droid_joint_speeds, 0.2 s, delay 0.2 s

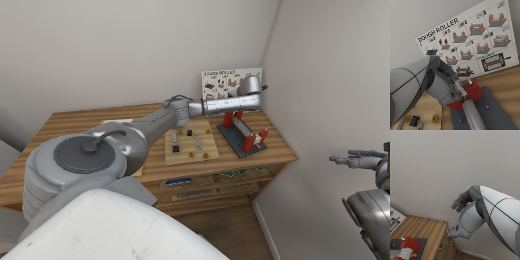R joints 27 35 -30 140 6 -101 111, 588 -187 307, 50 50 -70, 70 -71 -1, 50, tips 13 18 134, 25 84 135, 6 84 136, -11 84 132. L joints 58 32 -53 74 24 -93 105, 809 249 171, 15 -7 -99, -53 -85 -2, 24, tips 15 -31 134, 25 -71 135, 7 -71 135, -11 -68 131. Torso joints 851. Base. Head 36 47. Camera 121 47 689, 55 40 -73, 59 -81 0

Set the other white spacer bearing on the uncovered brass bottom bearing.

[0.00, 0.00, 0.00, 0.00, 0.00, 0.00, 0.00, 0.52, 0.000, 0.000, 0.000, 0.000, 0.000, 0.000, 0.000, 0.000, 0.000, 0.000, 0.000, 0.000, -0.06, -0.02, -0.05, -0.06, -0.03, 0.10, 0.04, 0.92, 0.000, 0.000, 0.000, 0.000, 0.000, 0.000, 0.000, 0.000, 0.000, 0.000, 0.000, 0.000, 0.001, 0.000, 0.000, 0.00, 0.00, 0.00]
